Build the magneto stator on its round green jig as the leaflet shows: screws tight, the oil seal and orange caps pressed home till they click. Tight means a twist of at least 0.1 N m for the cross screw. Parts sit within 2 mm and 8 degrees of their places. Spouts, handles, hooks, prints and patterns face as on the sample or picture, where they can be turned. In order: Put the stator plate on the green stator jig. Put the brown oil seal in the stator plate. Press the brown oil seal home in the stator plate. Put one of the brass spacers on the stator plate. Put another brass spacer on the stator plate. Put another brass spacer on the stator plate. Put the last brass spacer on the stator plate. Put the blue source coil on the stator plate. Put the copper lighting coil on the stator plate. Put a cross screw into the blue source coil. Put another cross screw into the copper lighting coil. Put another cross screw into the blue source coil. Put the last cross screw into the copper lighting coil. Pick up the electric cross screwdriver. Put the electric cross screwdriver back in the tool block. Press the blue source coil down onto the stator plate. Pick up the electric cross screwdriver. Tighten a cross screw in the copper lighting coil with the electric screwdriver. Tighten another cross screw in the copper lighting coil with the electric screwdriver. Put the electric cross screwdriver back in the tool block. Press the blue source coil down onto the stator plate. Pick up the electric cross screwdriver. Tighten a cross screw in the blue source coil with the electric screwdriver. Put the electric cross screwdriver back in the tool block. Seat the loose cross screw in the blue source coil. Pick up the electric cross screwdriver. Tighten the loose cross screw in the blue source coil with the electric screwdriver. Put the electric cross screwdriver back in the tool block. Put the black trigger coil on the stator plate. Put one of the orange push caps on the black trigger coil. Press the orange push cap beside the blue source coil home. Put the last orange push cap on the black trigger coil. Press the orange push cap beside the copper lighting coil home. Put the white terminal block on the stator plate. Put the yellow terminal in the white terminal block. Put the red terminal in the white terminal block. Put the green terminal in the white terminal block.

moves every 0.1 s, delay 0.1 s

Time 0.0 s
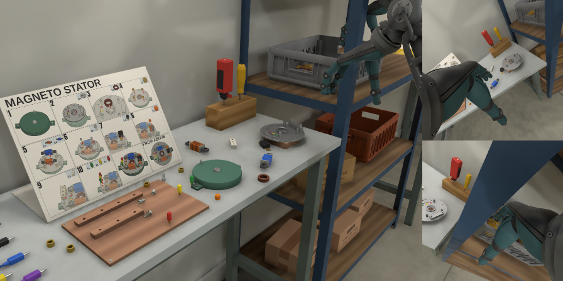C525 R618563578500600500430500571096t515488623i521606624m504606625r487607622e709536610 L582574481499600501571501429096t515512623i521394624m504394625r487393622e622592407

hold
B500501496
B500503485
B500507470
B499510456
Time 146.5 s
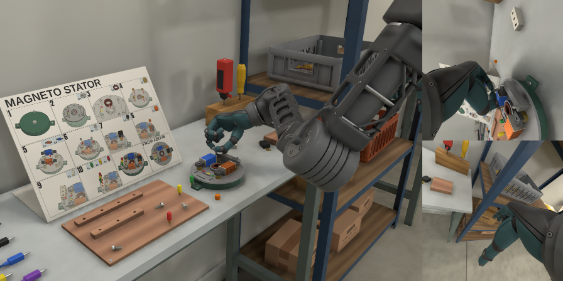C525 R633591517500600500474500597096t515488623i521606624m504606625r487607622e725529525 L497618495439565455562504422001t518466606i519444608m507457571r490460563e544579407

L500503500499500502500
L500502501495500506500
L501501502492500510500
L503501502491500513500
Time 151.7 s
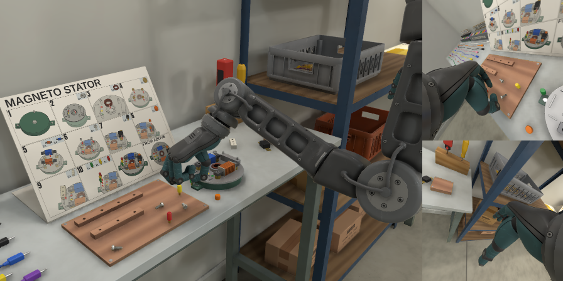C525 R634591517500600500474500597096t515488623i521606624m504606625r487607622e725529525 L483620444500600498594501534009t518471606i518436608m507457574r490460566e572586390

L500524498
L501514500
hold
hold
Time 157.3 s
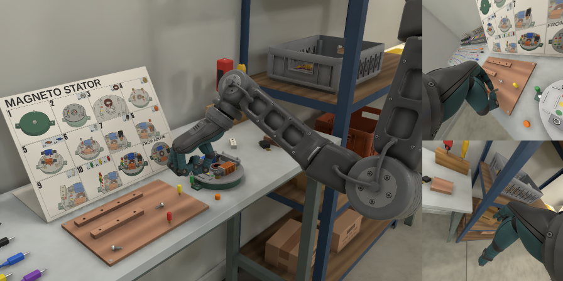C525 R634591517500600500474500597096t515488623i521606624m504606625r487607622e725529525 L486612450499599488597504523001t517466606i519443608m507457571r490460563e564584389

L511497518490516499500
L512499517490516499500
L512500518490515499500
L512501518490515499500
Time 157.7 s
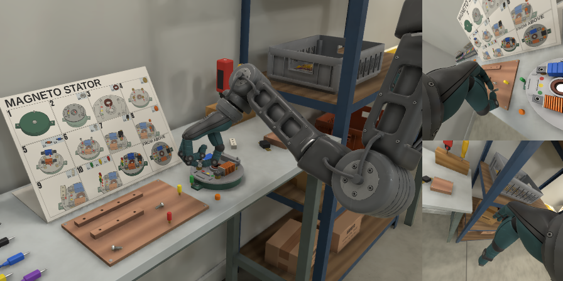C525 R634591517500600500474500597096t515488623i521606624m504606625r487607622e725529525 L491611457495596473600505499001t517466606i519443608m507457571r490460563e559582389

L511501518490515500500e484494501
L512501517490515500500
L512500517490515501500
L513500518491516503500
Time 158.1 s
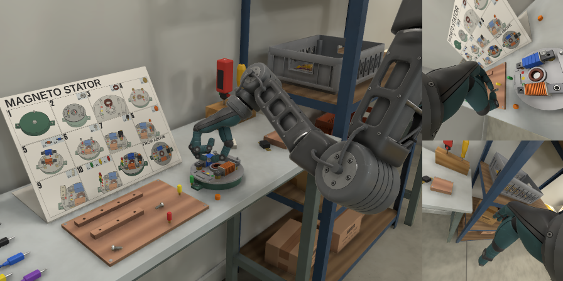C525 R633591517500600500474500597096t515488623i521606624m504606625r487607622e725529525 L496611464487591461597503476001t517466606i519443608m507457571r490460563e553580391

L513501518492516505500
L513501517492515505500
L513501516492515505500
L513501516492515506500
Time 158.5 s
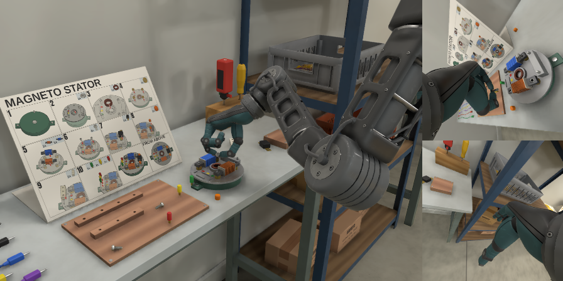C525 R634591517500600500474500597096t515488623i521606624m504606625r487607622e725529525 L501611471471584454589506454001t517466606i519443608m507457571r490460563e549578392

L513501516492516506500
L513501517492516505500
L513502517492515505500e488494506
L513506516492515506500
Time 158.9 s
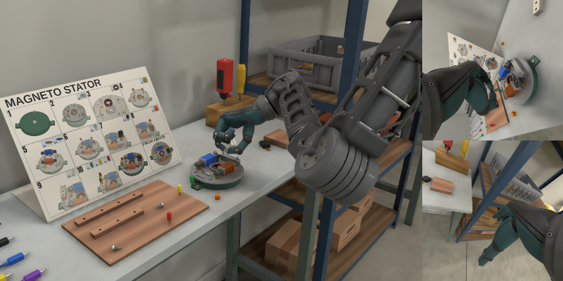C525 R634591517500600500474500597096t515488623i521606624m504606625r487607622e725529525 L506611479453575453575506434001t517466606i519443608m507457571r490460563e545576394

L512510514492515506500
L509516511494511504500
L506520507497506502500
L503514503
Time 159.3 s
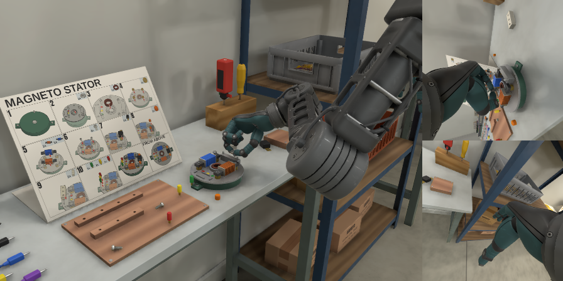C525 R634591517500600500474500597096t515488623i521606624m504606625r487607622e725529525 L509617483441567455563504423001t517466606i519443608m507457571r490460563e543576396

L501505500499501500500
hold
hold
L500500500
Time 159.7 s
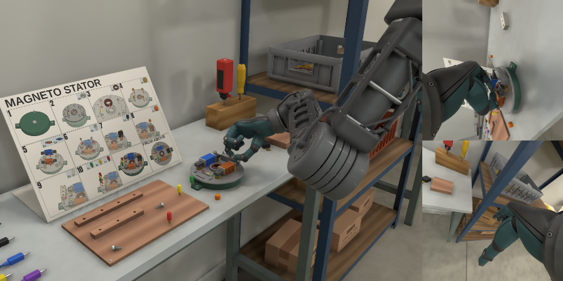C525 R634591517500600500474500597096t515488623i521606624m504606625r487607622e725529525 L509618483440567455562504422001t517466606i519443608m507457571r490460563e544576396

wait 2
L500502500499500501500
L500504500
L500504500499500501500
L500503500499500501500
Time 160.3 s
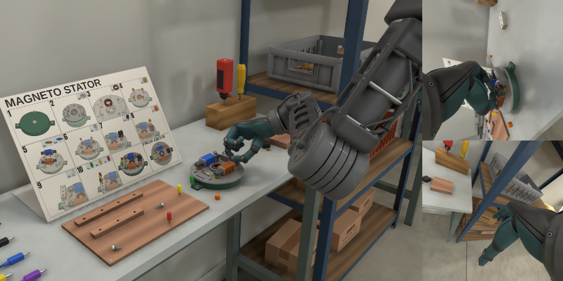C525 R634591517500600500474500597096t515488623i521606624m504606625r487607622e725529525 L509619483439565455562503422001t517466606i519443608m507457571r490460563e544576396

L501502501496500505500
L502501501492500510500
L502501502490500513500
L502501502490500514500
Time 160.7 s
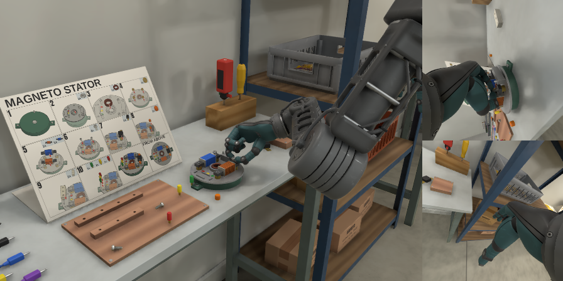C525 R634591517500600500474500597096t515488623i521606624m504606625r487607622e725529525 L510620484432553449562503422001t517466606i519443608m507457571r490460563e545578401

L502501502491500513500
L502501502492500511500
L502501501493500508500
L501501501495500506500
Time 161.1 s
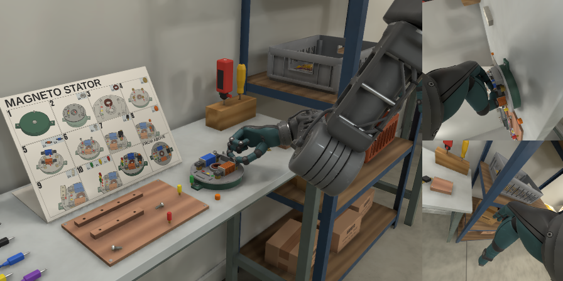C525 R634591517500600500474500597096t515488623i521606624m504606625r487607622e725529525 L510619484425534443562504421001t517466606i519443608m507457571r490460563e546580406

hold
L500501500
hold
hold
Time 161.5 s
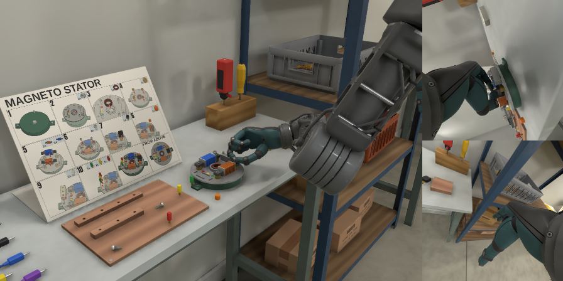C525 R634591517500600500474500597096t515488623i521606624m504606625r487607622e725529525 L510620484424531443561504421001t517466606i519443608m507457571r490460563e546580407

hold
hold
hold
hold
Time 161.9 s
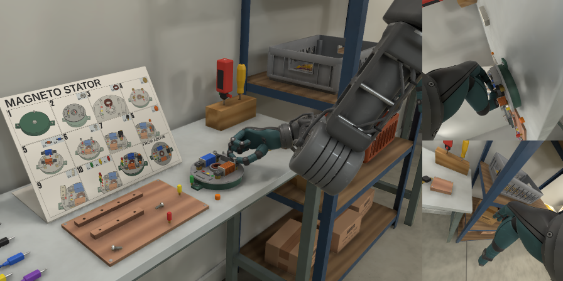C525 R634591517500600500474500597096t515488623i521606624m504606625r487607622e725529525 L510620484424531443562504421001t517466606i519443608m507457571r490460563e546580407

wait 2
Lt500501500i500499500
Lt500503500i500497500
Lt500505502i499495500
Lt500503500i499494500
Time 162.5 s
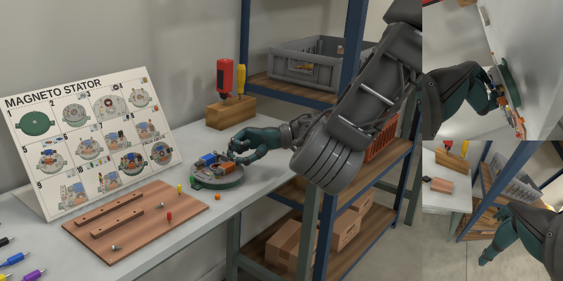C525 R634591517500600500474500597096t515488623i521606624m504606625r487607622e725529525 L510620484424531443562504421004t517468606i519442608m507457571r490460563e547580407

Lm500500501r500500501
Lm500500502r500500502
hold
Lm500500502r500500502
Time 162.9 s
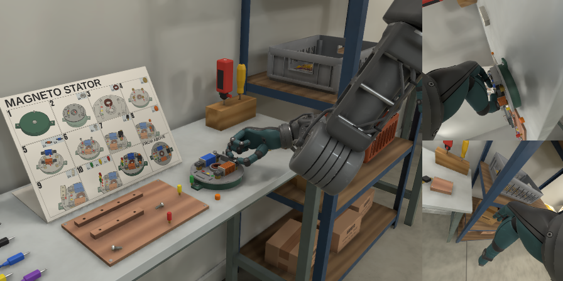C525 R634591517500600500474500597096t515488623i521606624m504606625r487607622e725529525 L510620484424531443562504421009t517470606i518436608m507457574r490460566e546580407

hold
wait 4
L496491503499499500500
L490483508498496501500
L479486518497492502500e496500528
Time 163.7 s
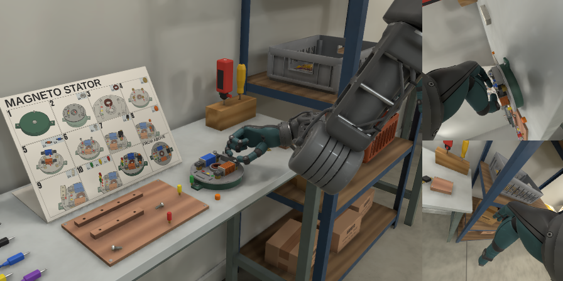C525 R634591517500600500474500597096t515488623i521606624m504606625r487607622e725529525 L508616485426530440563503423009t517470606i518436608m507457574r490460566e546580409

L472496525495489502500
L474504523495490501500
L482508515497493501500
L491507506
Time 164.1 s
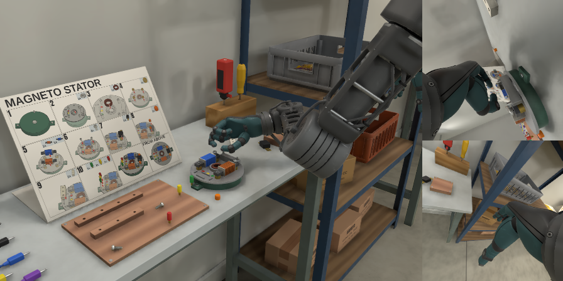C525 R634591517500600500474500597096t515488623i521606624m504606625r487607622e725529525 L499616493434525429574500432009t517470606i518436608m507457574r490460566e547580424

L497503502
hold
hold
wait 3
L500503500
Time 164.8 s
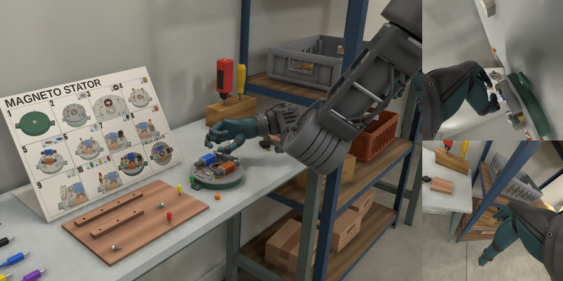C525 R634591517500600500474500597096t515488623i521606624m504606625r487607622e725529525 L498617494435525429574500433009t517470606i518436608m507457574r490460566e547580425

L500505499
L500506500
L500506500
L500504500
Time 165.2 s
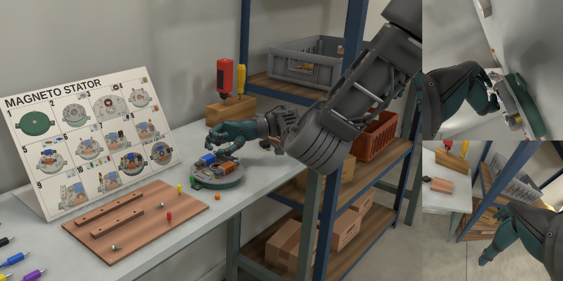C525 R634591517500600500474500597096t515488623i521606624m504606625r487607622e725529525 L498619494435525429574500433009t517470606i518436608m507457574r490460566e548581425

L500503500
hold
hold
hold
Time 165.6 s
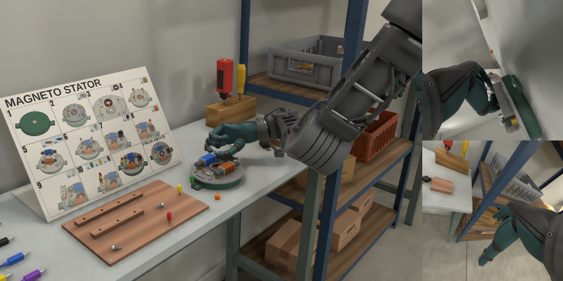C525 R634591517500600500474500597096t515488623i521606624m504606625r487607622e725529525 L498620494435525429574500433009t517470606i518436608m507457574r490460566e548581426

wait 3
Lt500495500i500505500
hold
Li501505500
Lt500498500i501505500
Li501505500
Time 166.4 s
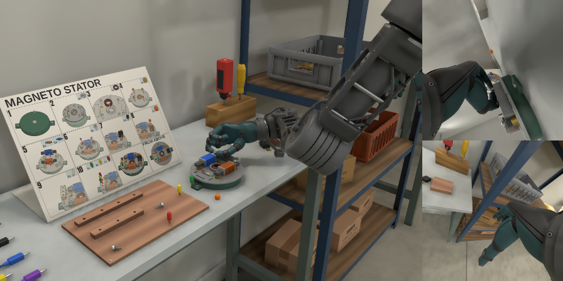C525 R634591517500600500474500597096t515488623i521606624m504606625r487607622e725529525 L498620494435525429574500433001t517466606i518441608m507457574r490460566e548581426

Lt500502500i500501500
Lt500501499i500501498m499499499r500500499
Lm500500497r500500497
Lt500498499i500503499m500500497
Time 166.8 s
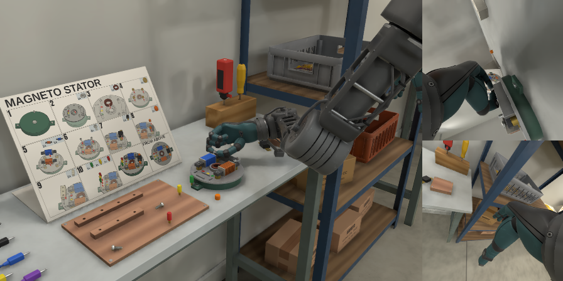C525 R634591517500600500474500597096t515488623i521606624m504606625r487607622e725529525 L498620494435525429574500433002t517467606i519443607m506456573r490460565e548581426

Lm500500497r500500497
Lr500499498
Lm500500498
hold
hold
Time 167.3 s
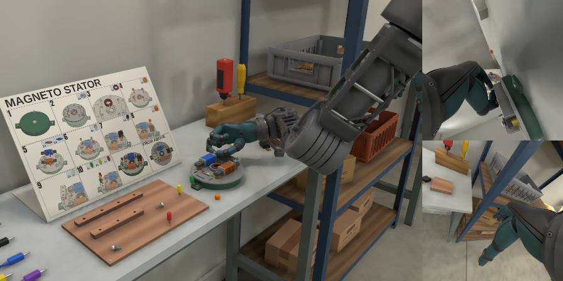C525 R634591517500600500474500597096t515488623i521606624m504606625r487607622e725529525 L498620494435525429574500433000t517466606i519444608m507457569r490459562e548581426

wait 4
L501499499
L501498499
L500498499
L500498499
hold
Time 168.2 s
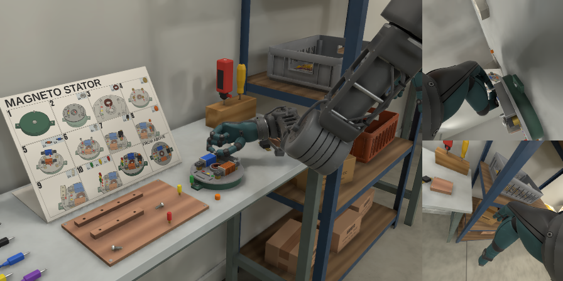C525 R634591517500600500474500597096t515488623i521606624m504606625r487607622e725529525 L498620494435525429574500433000t517465606i518444608m507457569r490459562e548581425

L500499500
hold
hold
Li501503498
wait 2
Li500501499
Li499500500
Lt500502500i499498500
Lt500504500i500496500
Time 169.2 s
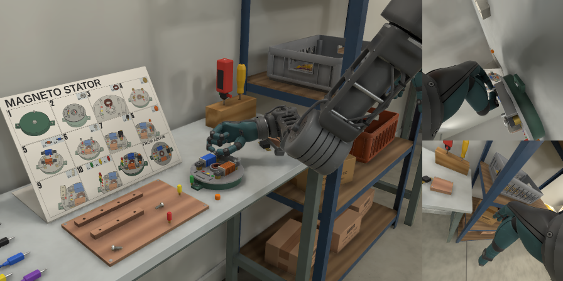C525 R634591517500600500474500597096t515488623i521606624m504606625r487607622e725529525 L498619494435525428574500433001t517466606i518443608m507457569r490459562e548581426

Lt500504500i500497500
Lt500501500i500496500m500500501
L500501500m500500503r500501502
L500502500t500499501m500500504r500501503
